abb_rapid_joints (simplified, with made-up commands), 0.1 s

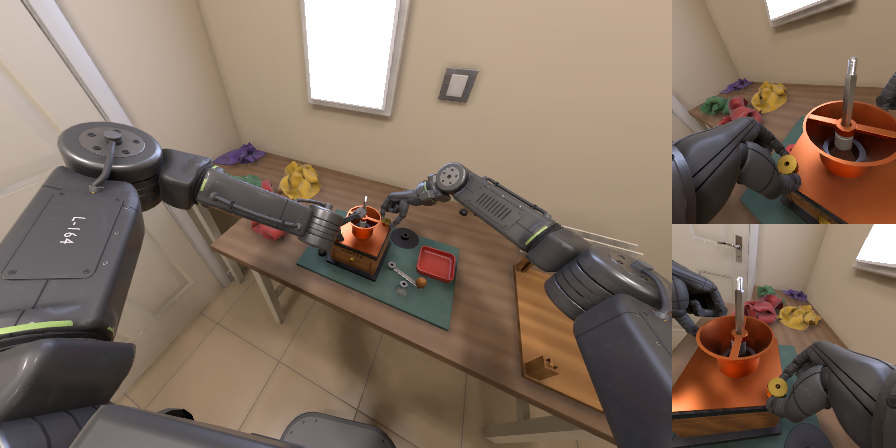R joints 75 26 -76 63 106 -59 -11, 614 -50 129, -31 30 -90, 70 71 -1, 13, tips 14 22 104, 13 57 105, 6 38 52, -8 34 48, -18 33 43. L joints 105 31 -121 117 44 -71 148, 540 82 129, 27 -34 -90, -79 -61 0, 13, tips 13 -21 104, 13 -57 105, 6 -37 53, -9 -36 48, -19 -35 44. Torso joints 699. Base. Camera 136 14 572, 70 13 -71, 18 -98 0
T_ROB_R: MoveAbsJ [75.0,26.5,-75.7,62.9,106.3,-58.8,-11.1], v10, fine, tool0;
T_ROB_R: g_MoveTo 13.3;
T_ROB_R: Set_thumb [13.8,21.8,104.2];
T_ROB_R: Set_index [12.9,57.3,105.2];
T_ROB_R: Set_middle [5.7,38.1,52.2];
T_ROB_R: Set_ring [-7.9,34.0,48.1];
T_ROB_R: Set_little [-18.4,33.5,43.4];
T_ROB_L: MoveAbsJ [104.5,30.9,-121.2,116.8,43.7,-71.3,148.0], v10, fine, tool0;
T_ROB_L: g_MoveTo 13.3;
T_ROB_L: Set_thumb [12.8,-21.1,104.3];
T_ROB_L: Set_index [12.6,-56.9,105.4];
T_ROB_L: Set_middle [5.5,-37.2,53.2];
T_ROB_L: Set_ring [-8.7,-36.0,47.9];
T_ROB_L: Set_little [-18.6,-34.9,43.6];
Set_torso [699.3];
Set_base [0.0,0.0,0.0];

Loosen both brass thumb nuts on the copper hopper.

T_ROB_R: MoveAbsJ [77.9,35.2,-85.2,84.3,79.7,-43.1,39.5], v1000, fine, tool0;
T_ROB_R: g_MoveTo 16.5;
T_ROB_R: Set_thumb [13.8,18.8,104.2];
T_ROB_R: Set_index [12.9,59.9,105.1];
T_ROB_R: Set_middle [5.7,37.6,52.9];
T_ROB_R: Set_ring [-8.0,33.9,48.2];
T_ROB_R: Set_little [-18.2,33.2,43.3];
T_ROB_L: MoveAbsJ [107.6,38.9,-126.2,115.7,40.4,-45.2,124.5], v400, fine, tool0;
T_ROB_L: g_MoveTo 17.3;
T_ROB_L: Set_thumb [12.8,-17.0,104.3];
T_ROB_L: Set_index [13.7,-59.9,105.4];
T_ROB_L: Set_middle [5.5,-37.0,53.2];
T_ROB_L: Set_ring [-8.9,-36.2,47.8];
T_ROB_L: Set_little [-18.4,-34.9,43.9];
Set_base [0.1,-0.1,0.0];
